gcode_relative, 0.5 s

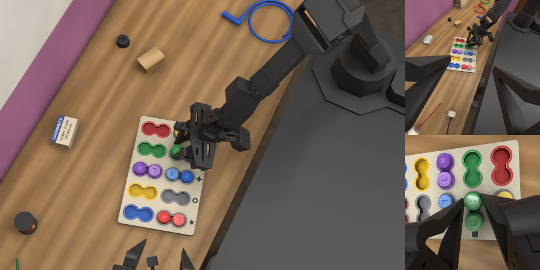R 360 -131 784, 45 22 -87, 45 -90 0, 27. L 256 145 1045, 23 -78 -58, -97 -22 -9, 66. Camera 117 366 2234, 13 -35 -93, -90 -43 3

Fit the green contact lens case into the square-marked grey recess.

T1 G91 G1 X-0.4 Y0.6 Z-11.1 A0.1 B0.0 C0.4 S16.6
T2 G91 G1 X0.0 Y0.0 Z0.0 A0.0 B-0.1 C-0.1 S66.0
